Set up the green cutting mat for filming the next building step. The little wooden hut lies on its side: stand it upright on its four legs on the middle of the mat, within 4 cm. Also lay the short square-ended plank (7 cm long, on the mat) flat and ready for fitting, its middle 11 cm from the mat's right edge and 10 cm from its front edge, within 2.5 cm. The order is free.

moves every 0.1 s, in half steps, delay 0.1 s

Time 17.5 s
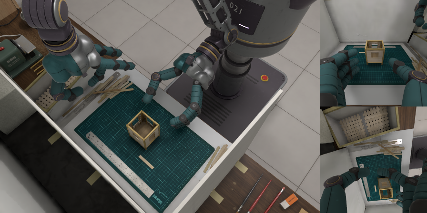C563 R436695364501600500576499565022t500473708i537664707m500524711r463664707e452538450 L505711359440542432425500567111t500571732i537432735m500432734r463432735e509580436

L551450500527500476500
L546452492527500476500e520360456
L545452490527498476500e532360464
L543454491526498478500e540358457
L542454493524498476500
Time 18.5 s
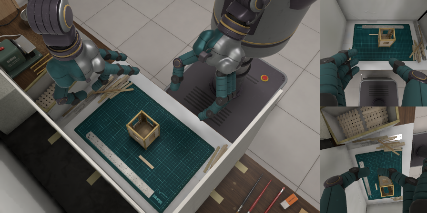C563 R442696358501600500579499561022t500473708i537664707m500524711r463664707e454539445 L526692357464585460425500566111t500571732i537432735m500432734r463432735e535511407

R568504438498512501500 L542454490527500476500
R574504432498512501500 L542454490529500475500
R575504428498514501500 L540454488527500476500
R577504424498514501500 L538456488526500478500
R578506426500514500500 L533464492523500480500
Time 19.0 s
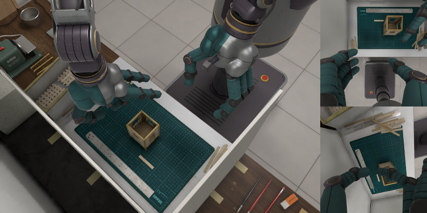C563 R462699338501600501587499549022t500473708i537664707m500524711r463664707e463542428 L538681355485598484425500567111t500571732i537432735m500432734r463432735e564488391

R578506426498514501500 L526472493517500485500
R577508427498514501500 L514484495509500492500
R577510430498514501500 L506492498505500496500
R569526434498512501500
R563546439496510501500
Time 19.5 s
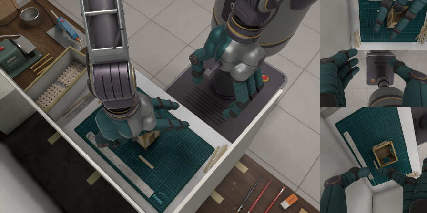C563 R480703320501600502592499538022t500473708i537664707m500524711r463664707e475550409 L541678354491599490425500566111t500571732i537432735m500432734r463432735e573485385

R548572455496508501500
R530590474
R515594487 L500496503
R506588495496500501500e504576483
R503568500
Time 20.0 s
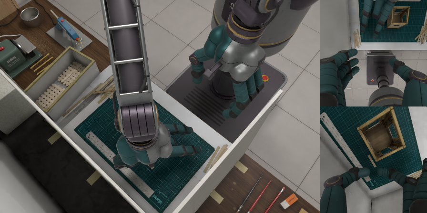C563 R488727312501600502594499534022t500473708i537664707m500524711r463664707e482569398 L541678354491599490425500566111t500571732i537432735m500432734r463432735e573485385

R500550503
R497526503
R500508503
hold
hold
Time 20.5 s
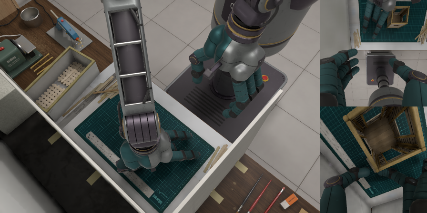C563 R488733312500600501594500534022t500473708i537664707m500524711r463664707e483574397 L541678354491599490425500567111t500571732i537432735m500432734r463432735e573485385

hold
hold
R500496503
R498496504 L498496504
hold
hold
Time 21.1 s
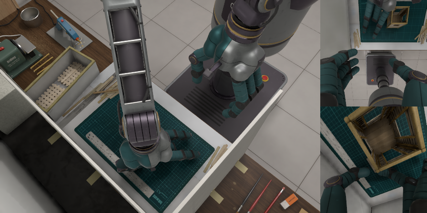C563 R488733312500600500594500534022t500473708i537664707m500524711r463664707e482573398 L540678354491599490425500566111t500571732i537432735m500432734r463432735e573485385

hold
R501498502500498500500
R503502500500496500500
R503504500500494500500
R506506500500492500500
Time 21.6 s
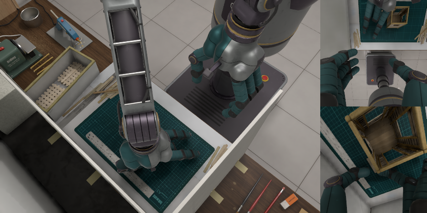C563 R488734312500600501593500538022t500473708i537664707m500524711r463664707e482575397 L540678354491599490425500567111t500571732i537432735m500432734r463432735e573485385

R506506500500492500500
R504508499499492498500
R504508499
R501508502498498501500
R501506502
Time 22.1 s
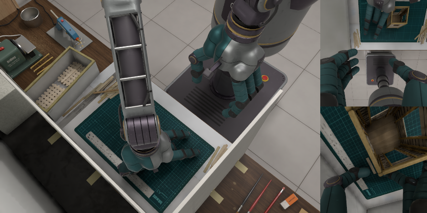C563 R489737311501600500591499542022t500473708i537664707m500524711r463664707e483578397 L540678354491599490425500566111t500571732i537432735m500432734r463432735e573485385

R501504502
R500504503
R500496503
hold
hold
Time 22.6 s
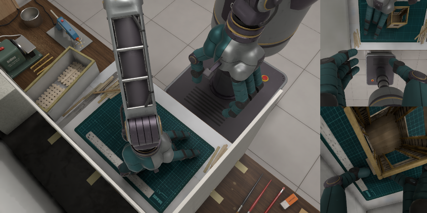C563 R489737311500600500591500542022t500474708i537664707m500524710r463664707e483578397 L540678354491599490425500566111t500571732i537432735m500432734r463432735e573485385

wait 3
Rt500501500
Rt500505500m500495500
hold
Rt500505500m500495500
Rt500504500m500495500
Rt500503500m500495500
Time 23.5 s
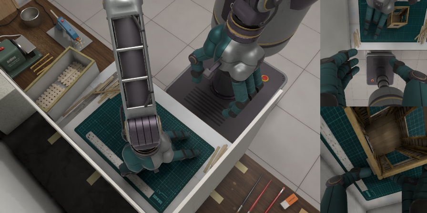C563 R489737311500600500591500542011t500479708i537664707m500518710r463664707e483578397 L540678354491599490425500566111t500571732i537432735m500432734r463432735e573485385

Rt500503500m500495500
Rt500504500m500495500
Rt500504500m500495500
Rt500504500m500495500
Rt500500499m500499499
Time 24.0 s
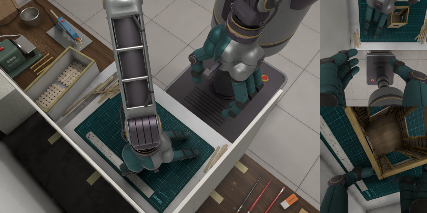C563 R489737311500600500591500542001t500483709i537664707m500512711r463664707e483578397 L540678354491599490425500566111t500571732i537432735m500432734r463432735e573485385

R501494502t500501498i500496503m500496497r500497502
R501486502t500502498i500490508m500495497r500491507
R501472502t500503498i500490508r500490508
R500460503i500490508r500490508
R500466503i500490507r500490507
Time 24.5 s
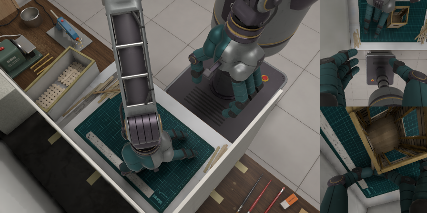C563 R489732311500600500591500542001t500482708i537652716m500512711r463652716e483574397 L540678354491599490425500567111t500571732i537432735m500432734r463432735e573485385

Ri500489507r500490507
R503496503i500489507r500489507
Ri500489507r500489507
Ri500490506r500489506
R501482502i500492505r500491505
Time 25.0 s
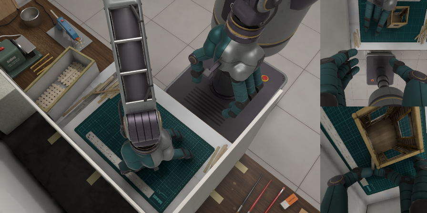C563 R489731311500600500591500542001t500482708i537637726m500512711r463637726e482572398 L540678354491599490425500567111t500571732i537432735m500432734r463432735e573485385

R503460497
R505434493
R506412492
R505398496
R501392504503498497500
